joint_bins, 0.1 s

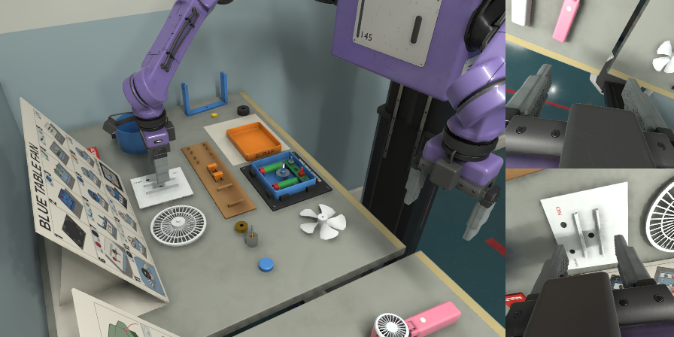R joints 100 21 42 60 -36 -70 -121, 627 -230 64, 0 -1 -100, 26 96 -1, 62. L joints 164 17 -9 123 -10 -46 16, 410 334 207, 0 0 -100, 0 -100 0, 94. Torso joints 784. Base. Camera 950 517 668, -50 -61 -61, -77 63 0

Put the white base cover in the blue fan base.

121 126 129 121 129 130 123 131 128 128 128 128 128 128 128 255 128 128 128 128
